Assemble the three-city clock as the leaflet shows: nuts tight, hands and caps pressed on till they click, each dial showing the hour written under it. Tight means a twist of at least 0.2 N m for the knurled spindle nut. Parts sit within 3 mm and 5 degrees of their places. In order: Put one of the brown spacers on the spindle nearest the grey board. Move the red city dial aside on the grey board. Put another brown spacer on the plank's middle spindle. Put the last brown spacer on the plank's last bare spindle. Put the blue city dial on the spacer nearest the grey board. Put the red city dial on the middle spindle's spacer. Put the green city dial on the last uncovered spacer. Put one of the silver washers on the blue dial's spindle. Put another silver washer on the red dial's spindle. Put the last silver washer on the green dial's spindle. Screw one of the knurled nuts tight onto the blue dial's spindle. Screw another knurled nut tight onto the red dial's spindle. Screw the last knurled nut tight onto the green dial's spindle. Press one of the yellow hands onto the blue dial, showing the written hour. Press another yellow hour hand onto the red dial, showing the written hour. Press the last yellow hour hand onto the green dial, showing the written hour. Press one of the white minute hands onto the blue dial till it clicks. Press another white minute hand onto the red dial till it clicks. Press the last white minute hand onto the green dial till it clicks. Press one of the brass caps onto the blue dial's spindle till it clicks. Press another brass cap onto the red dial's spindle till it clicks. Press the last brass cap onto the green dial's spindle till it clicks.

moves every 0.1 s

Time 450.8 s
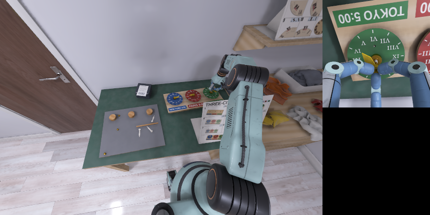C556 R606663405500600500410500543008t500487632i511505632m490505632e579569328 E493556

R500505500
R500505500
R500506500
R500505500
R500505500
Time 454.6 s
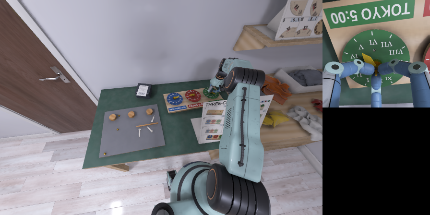C556 R606669405500600500410500543008t500487632i511506632m490506632e579573329 E493556

hold
Rm502499499
Rt500501500i499500500m501500500
Rt500499500i501501500m499501500
Rt500496500i503502500m497502500
hold
Ri503502500m496502500
Rt500498501
Ri501501501m498501501
hold
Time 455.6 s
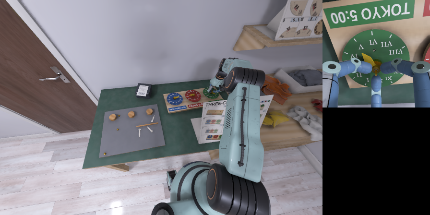C556 R606669405500600500410500543019t500483633i515509633m485509633e579573329 E493556

hold
R500499500
R500494500
R498489499
R489485492500505500500
R478485485500511500500
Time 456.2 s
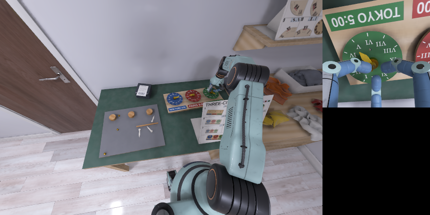C556 R602664403500600501412500548019t500483633i515509633m485509633e578568327 E493556

R466490477499515500500
R458497471499518500500
R455501469500521500500
R455502469500524500500
R455502469499525501500
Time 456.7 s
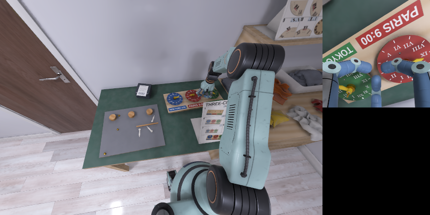C556 R579663387501600501437500578019t500482633i515509633m485509633e566547321 E493556

R455502469499526501500
R454502469499528501500
R454502469499530501500
R454503469499531500500
R456503470499531500500
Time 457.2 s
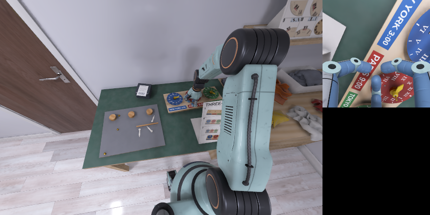C556 R554664370501600500488500599019t500482633i515509633m485509633e553536314 E493556

R455503469500532501500
R455502469500532501500
R455502469499533501500
R456502470499532501500
R455502470500532501500
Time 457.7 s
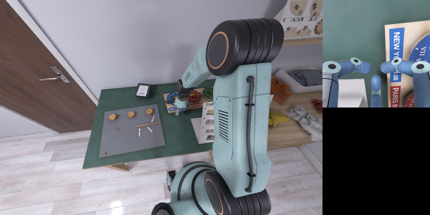C556 R529666353500600501547499588019t500482633i515509633m485509633e540530307 E493556

R454503469500532500500
R454503469499532500500
R456502470499530501500
R456502470500529501500
R455503470500529501500
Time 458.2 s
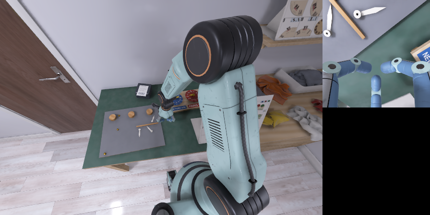C556 R504667336501600501587499549019t500482633i515509633m485509633e526528300 E493556

R454503469500527501500
R455503470499525501500
R460504473499523501500
R468506478500522500500
R480509486500520500500
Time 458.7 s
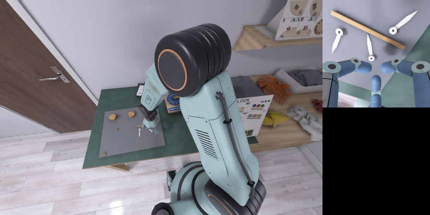C556 R483669322501600501600499506019t500482633i515509633m485509633e513529294 E493556

R492510495500516501500
R499507499499509501500
hold
hold
R500504501
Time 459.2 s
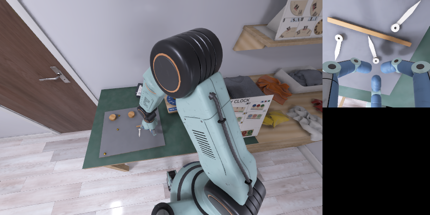C556 R482672321500600500600500495019t500482633i515509633m485509633e510531295 E493556

R499509501
R499515501
R500519500501500500500
R500516500
R500511500
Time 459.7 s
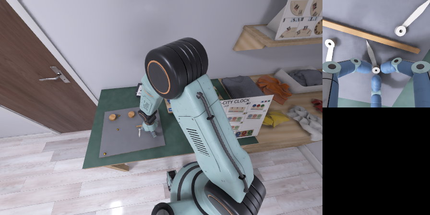C556 R482680322500600501600500495019t500482633i515509633m485509633e507536298 E493556

R500505500
hold
hold
Rt500506500i495497500m504497500
hold
Rt500505500i495497500m505497500
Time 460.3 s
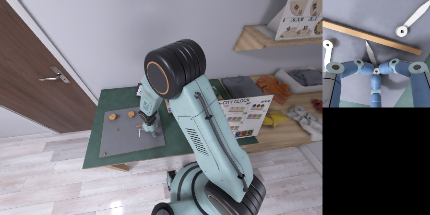C556 R482681322500600501600500495010t500487633i511507633m488506633e506537299 E493556

Rt500505500i495497500m505498500
Rt500501499i498499498m502499498
Rt500502497i496498496m504498496
hold
hold
hold
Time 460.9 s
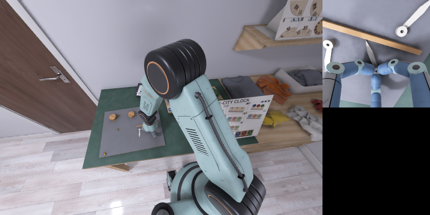C556 R482681322500600501600500495008t500488632i511506632m489506632e506537299 E493556

R500495500t500501500
R501489501
R506483508500502501500
R512479518500504500500t500502499m503499498
R519481529499505500500i497499498
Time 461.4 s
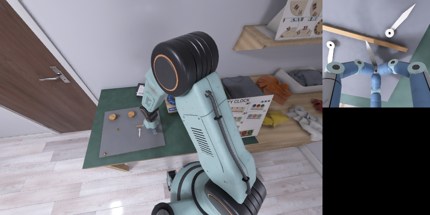C556 R485674326500600501600500492008t500488632i510506632m489506632e511532298 E493556

R525484538499506500500
R528487542500508500500
R528488543500509500500
R528489543500509499500
R528489543500509499500
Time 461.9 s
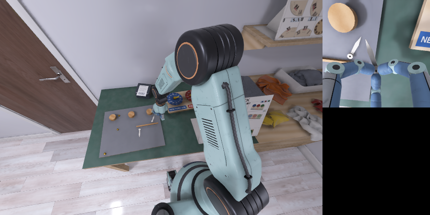C556 R499666348499600500597501477008t500488632i510506632m489506632e523532304 E493556

R528489543501510500500
R528489543501510500500
R528488542500510499500
R528488542500510499500
R528489543500509500500
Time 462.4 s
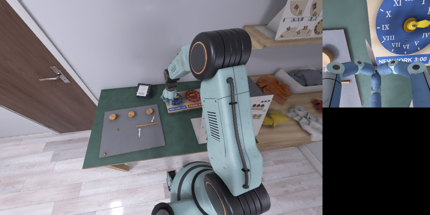C556 R515660371500600499591500459008t500488632i510506632m489506632e533536311 E493556

R528490543501508500500
R525493537501508500500
R520497530500508500500
R512503518500507499500
R504508507501505499500
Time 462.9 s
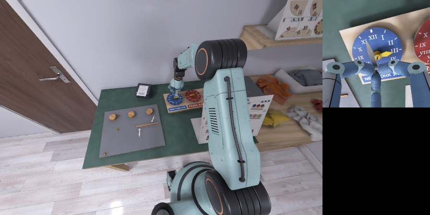C556 R527657389499600499584500446008t500488632i510506632m489506632e539544319 E493556

R500506502501503500500
hold
hold
hold
R500501499
R500503499
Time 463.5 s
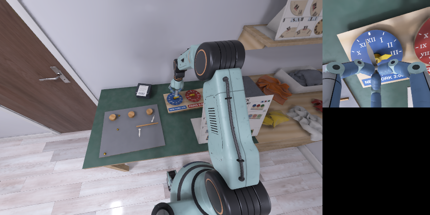C556 R527659390499600500583500444008t500488632i510506632m489506632e539545320 E493556

R500505499
R501506499
R501505499
R500505500
R500505500
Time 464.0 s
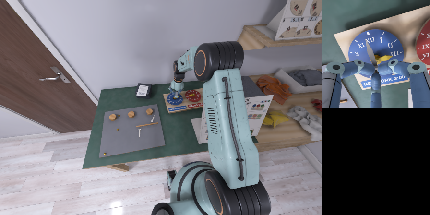C556 R527662389499600500583501444008t500488632i510506632m489506632e539546320 E493556

R500506500
R500506500
R500505500
R500504500
R500505500
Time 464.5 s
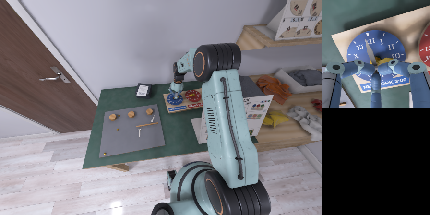C556 R527664389499600500583501444008t500488632i511506632m489506632e539548321 E493556

R500507500m502498499
R500507500
R500504500
R500502500
hold
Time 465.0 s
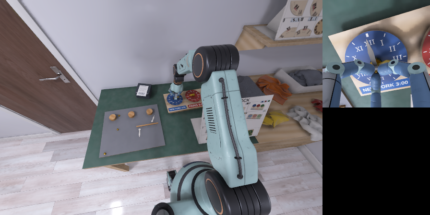C556 R527667389499600500583501444008t500488632i510506632m489506632e539549322 E493556

hold
R500502500
R500505500
R500507500
R500508500
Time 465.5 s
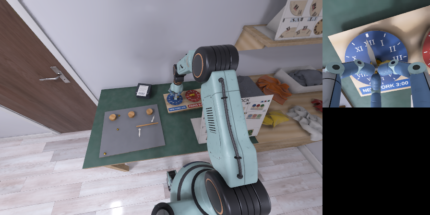C556 R527667390499600500583501444008t500488631i510506631m488506632e538549323 E493556

R500508500
Rt500502499i498498500
R501508500
hold
R500509500t500502500i497498499m504498499
hold
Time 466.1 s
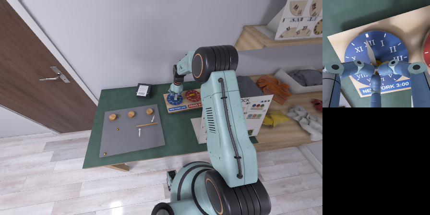C556 R527668390499600500583501444009t500488630i510506631m488506631e538550323 E493556

hold
R501509500
hold
hold
R501507500
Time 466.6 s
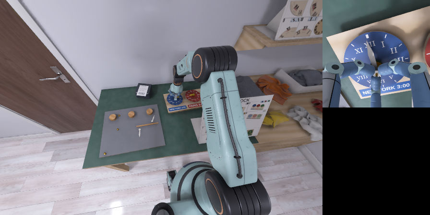C556 R527669390499600500583501444009t500489629i511506632m488506632e539550323 E493556

hold
R501508500
hold
hold
R501501500
hold
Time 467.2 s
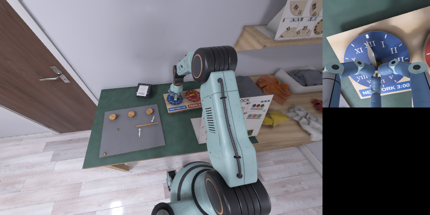C556 R527668389499600500583501444009t500489630i511506632m488506632e538550323 E493556

R501501500
R501499499
R501499500
hold
hold
Ri497499499m504499498
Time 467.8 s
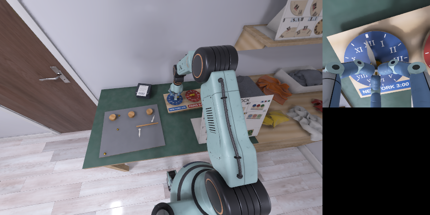C556 R527668389499600500583501444009t500488631i510506633m487506634e539550323 E493556

R500500500t500501500i499500500m501500500
Rt500499500i501501500m499500500
Rt500496500i503502500m497501500
Rt500494500i505502499m496502499
Rt500482501i514508500m487509499
Rt500481506i523513512m478514511
Rt500472514i526515513m475516512
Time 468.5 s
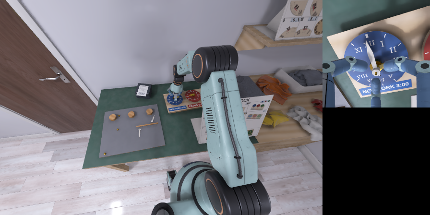C556 R527668389499600500583501444041t500471634i524514636m474514636e538550323 E493556

Rt500468513i533519511m469519511
Rt500470507i527516504m476514504
hold
Rt500490499i506504499
hold
